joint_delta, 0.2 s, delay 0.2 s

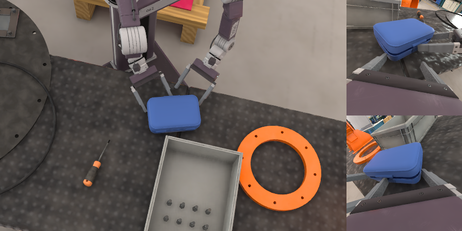R joints 22 84 134 160 95 -3, 436 -243 37, 86 2 -50, -7 -98 -17, 110. L joints -15 77 96 119 52 6, 468 -109 30, 27 -78 -56, -95 -31 -1, 110. Torso joints 844. Camera 999 -709 1576, -28 29 -91, 55 83 9

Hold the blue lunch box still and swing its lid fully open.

R520495485436471515500 L494510468440497541500
